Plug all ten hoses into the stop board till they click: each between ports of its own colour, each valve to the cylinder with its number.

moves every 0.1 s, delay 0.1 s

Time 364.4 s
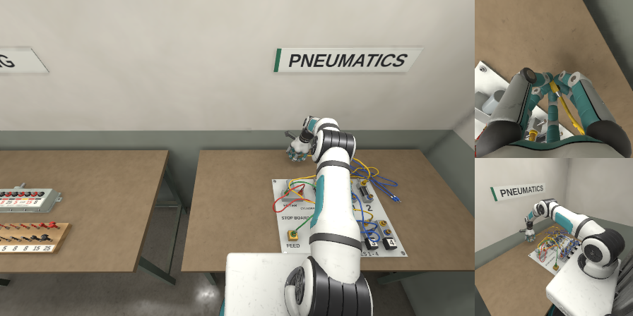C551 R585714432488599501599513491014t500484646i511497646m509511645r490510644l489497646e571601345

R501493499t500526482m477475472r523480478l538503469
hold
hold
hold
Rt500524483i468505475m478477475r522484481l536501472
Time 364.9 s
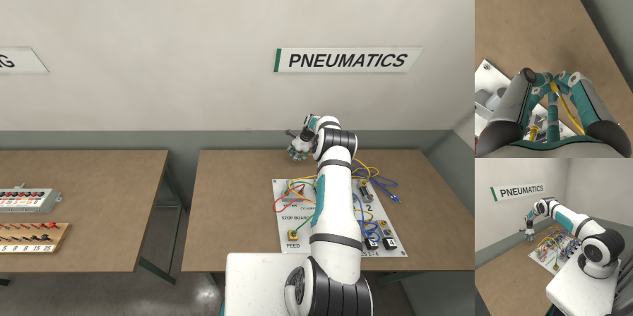C551 R585712432487599501599513491014t500484646i511497646m509511645r490510644l489497646e571599345

Rt500518488i475502483m481483482r518490488l529498480
Rt500513492i482499490m485489489r514497494l522495487
Rt500510495i486498493m487493492r511500497l518494491
Rt500508496i489497495m489495494r509501498l515496493
Rt501507497i491498497m490497496r507501499l512497495
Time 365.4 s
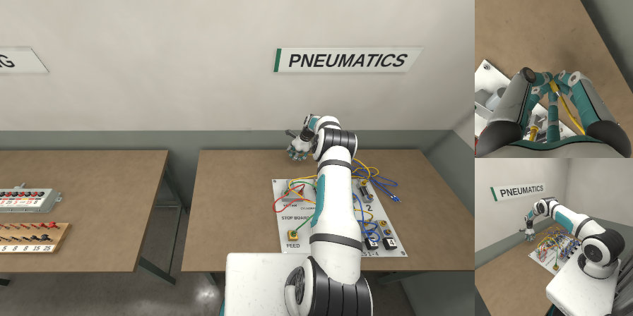C551 R585712432487599501599513491016t500483646i512496646m510511645r490511645l488496647e571599345

Rt501509496i488500494m490495495r508500498l514499493
Rt501517490i476504485m483485486r515490490l525502484
Rt501525482i466507472m477475473r522480478l536506470
Rt501527480i464508469m475473470r523478475l539505467
Rr523479476
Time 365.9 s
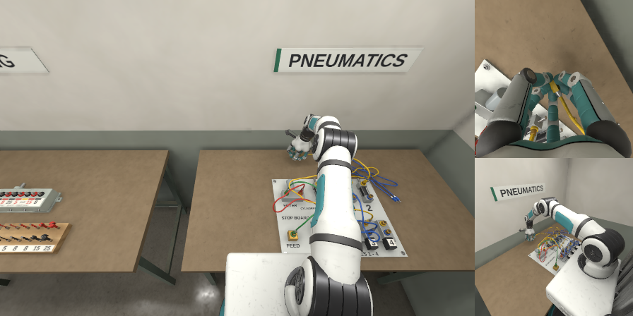C551 R585712432487599501599513491014t500484646i511497646m509511645r490511644l488498646e571599345

Rt501525481i466507471r523480477l538503468
Ri466506472r523480478
Rt501523484i468505475m477476474r521482481l536501472
Rt501518489i475502483m481482482r518489488l529498480
Rt501513493i482500490m485488488r514496494l522496487
Rt501510494i486498493m487492491r511500496l518494490
Rt501508496i489497495m488495494r509501498l515495493
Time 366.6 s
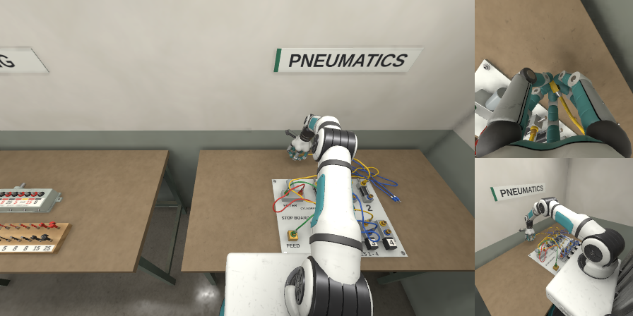C551 R585712432487599501599513491015t500484646i512497646m509511645r490511645l488497646e571599345

Rt501507496i491498496m490496495r507501498l512496494
Rt501505497i493498497m492497496r505502499l510497495
Rt501507497i489500495m491495495r507500498l513498494
Rt501515491i478504486m485485486r514490490l524502484
Rt501524484i467507474m478475475r521480480l535505472
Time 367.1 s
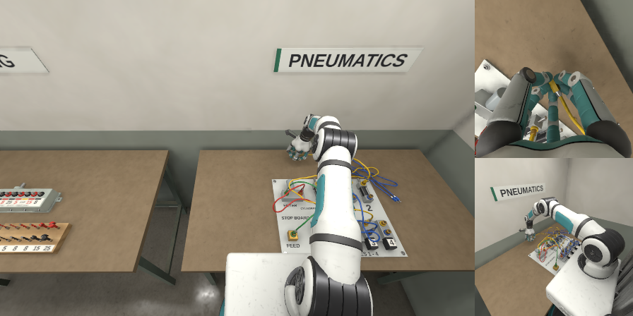C551 R585712432487599501599513491017t500483646i512497646m510512646r489512645l488497647e571599345

Rt501526481i464508469m476473470r523477476l539505467
Rr522479477l538504468
Ri465508470m477474471r522480478
Rt501525482i466507472l538503469
Rt501523484i468506475m478477475r521483481l535502472
Rt501518489i475503484m482483483r517489489l529499481
Rt501513493i482501490m485489489r513496495l522496488
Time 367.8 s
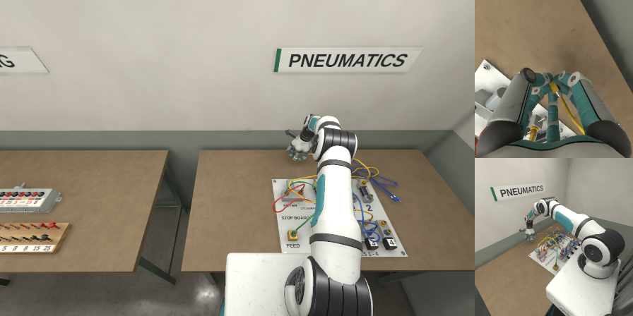C551 R585712432487599501599513491013t500484645i511497646m509511645r490510644l489498646e571599345

Rt501510495i486499493m487492492r510500497l518494491
Rt501508496i489498495m489495494r509501498l515495493
Rt501507496i491498496m491496495r507502499l513496494
Rt501505497i493498497m492497496r505502499l511497495
Rt501507496i489500494m491495495r507500498l513498493
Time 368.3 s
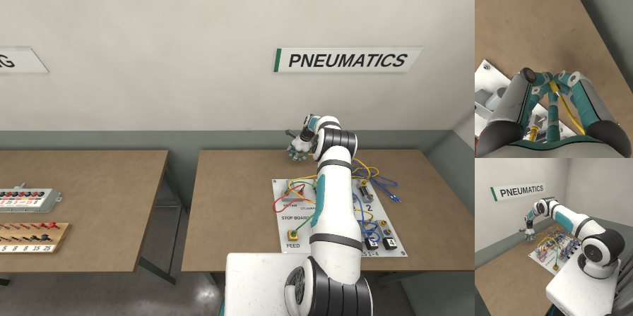C551 R585712432487599501599513491016t500483646i512496647m510512646r490512645l488497647e571599345

Rt501515491i478504486m485485486r514490490l524501484
Rt501524484i467508474m478476475r521480480l535505472
Rt501526481i464509469m477473470r523477475l538505467
Ri465508470m477474472r522478477l538504468
Rt501525482l538503468
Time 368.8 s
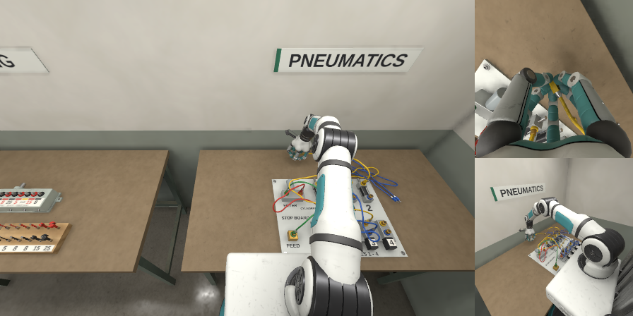C551 R585712432487599501599513491013t500484645i511497646m509510645r491511644l488498646e571599345

Rt501525482i466507472r522479478
Rt501525482l538502469
R500503499
R501508499
R502514499
R502518499t501525482r522480478l538501468
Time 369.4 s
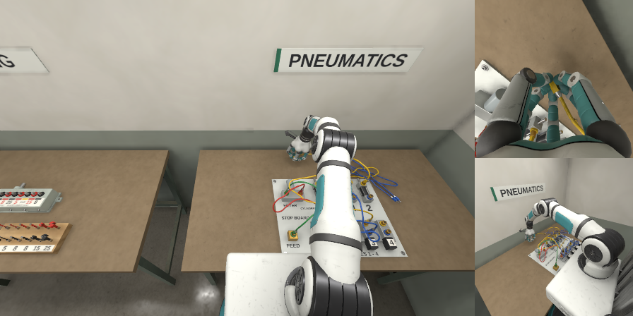C551 R585714432487599501599513491013t500485645i511497646m509510645r491510644l488498646e571601345

R502520498
R502518498
R502514498t501525482m477475472l539500468
R501509499t501520487i473506480m482480480r518484484l531504477
Rt500507496i490502495m493493495r507494496l512500494
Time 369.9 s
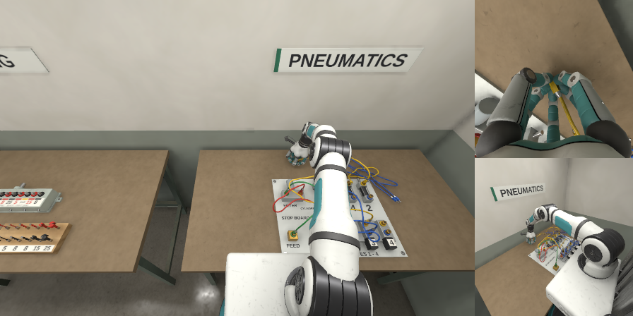C551 R586724431487599501599513491013t500484645i511497646m509510645r491510644l489498646e572609346

R500500499t500499500i500500501m500500501r500500501l500499500
Ri501500500m500501500r500501500
Rt500500499i500500499m500500499r500501499l500500499
Rt500500499i500500499m500500498l500500499
Rt500498499i502499499m501502499r499502499l498499499
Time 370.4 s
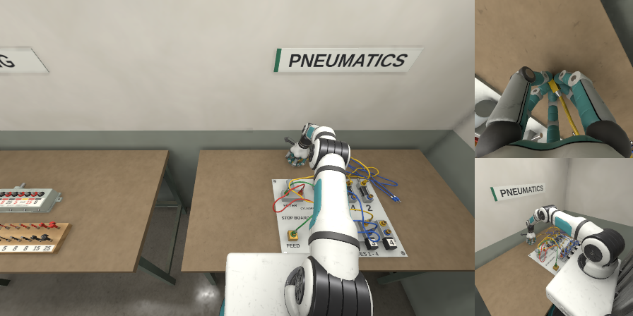C551 R586725432488599501599513491018t500482646i513497647m510512646r489512645l486497647e572611346

Rt500493500i509497499m504507499r497507500l492496499
Rt500487500i516494499m506511500r493513501l485493499
Rt500487501i516494500m507512501r492514502l484493500
Rt500491501i512496501m506509502l489495501
Rt500497501i506498501r497504501
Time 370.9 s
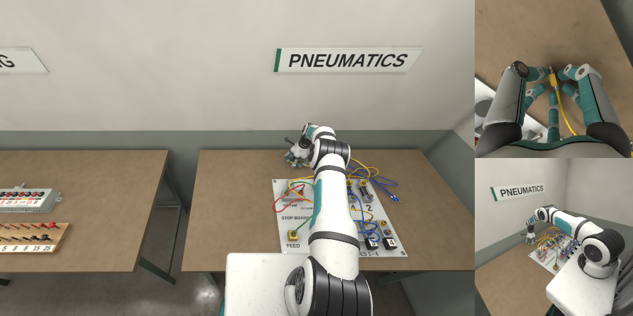C551 R586725432488599501599513491044t500469646i527491645m516523645r482524646l472491645e572610346

Ri502499501r500501501
hold
hold
R500492498
R500484498
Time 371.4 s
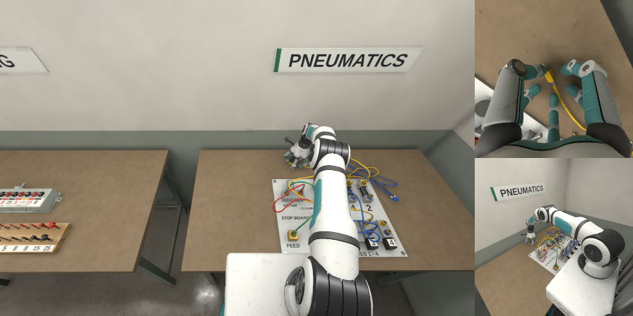C551 R586725432488599501599513491049t500467647i531490646m519526646r481527647l470490646e572610346

R501474498
R502467497t500502500i499500500m499499500r501498500l501501500
R505466492t500505500i496501500m497497500r503495500l504502500
R508472486
R509482486t500505500i496502500m497496500r503495500l504501500
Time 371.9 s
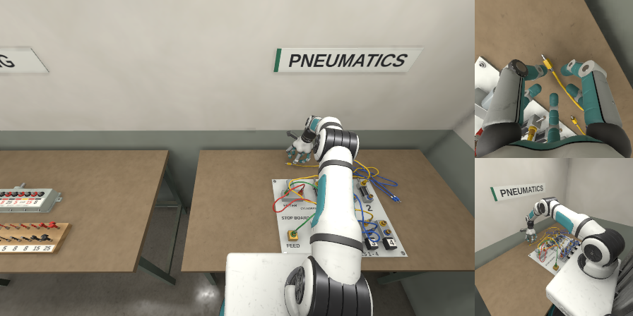C551 R587711430488599501599512491046t500469647i530490646m518525646r482525647l470490646e572597344

R508491489t500504500i495502500m498496500r503496500l504501500
R504497493500500499500t500501500i498501500m499499500r501499499l502500500
R501499497t500508496i488504495m493490495r508489494l512504495
R500499499500500500500t500501500i499500500m499499500r501499500l501500500
R500499499t500503499i495501498m497496498r503496498l504501498
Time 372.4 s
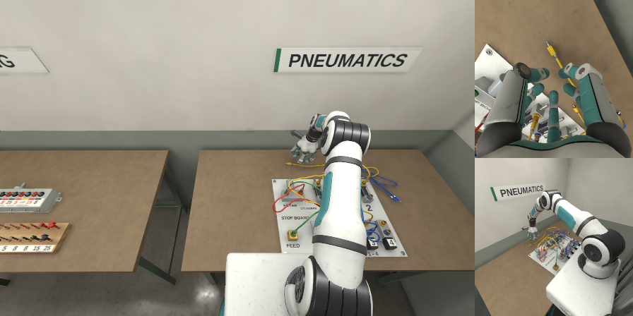C551 R590707426488599501599512491027t500477645i521493645m513518645r488516644l479493644e574590342

Rt500509496i487504494m492489494r507490494l512504494
Rt500499501i502499502m502502502r498503502l498499502
Rl495499503
hold
R499500499
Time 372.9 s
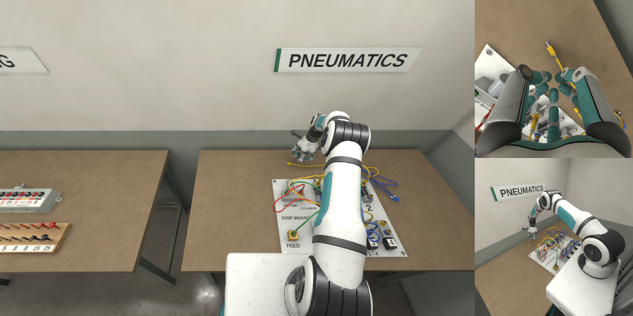C551 R590707426488599501599512491024t500479645i519494645m512516645r489516645l481494645e574590342

R495505502r499502500
R490511505500501500500i501500500
R485518507
R483522509500501500500
R484525508500501500500
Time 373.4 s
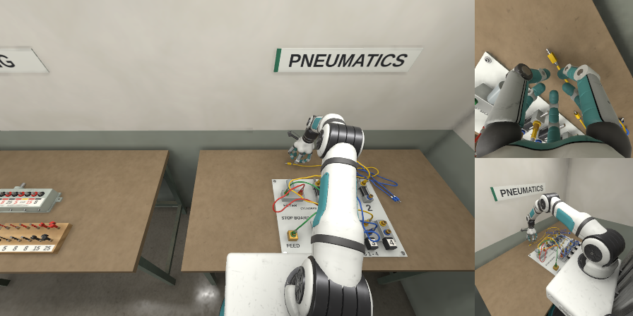C551 R585713429488599501599512490032t500476646i523492647m514519647r486520646l477493646e571598345

R487525506
R493520502
R498514500
R501509499
R501505499
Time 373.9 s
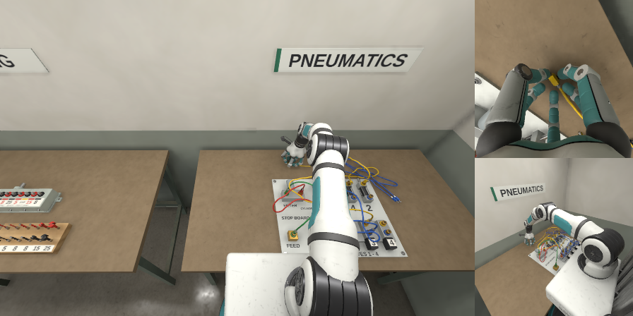C551 R581724431488599501599512489032t500476646i523492647m514519647r486520646l477493646e569606346

R500503499
R500502499
hold
hold
Ri498501500m499499500r501499500l501500500
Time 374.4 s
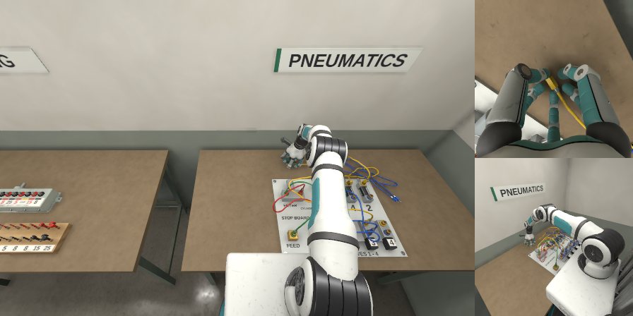C550 R581726431488599501599512489032t500476647i523492647m514519647r486520646l477493646e569608347

Ri495502500m497496500r503496500l504501500
hold
Ri494502500m497496500r503496500l504501500
Ri494502500m497496500r503496500l505501500
Ri494502500m497496500r503496500l504501500
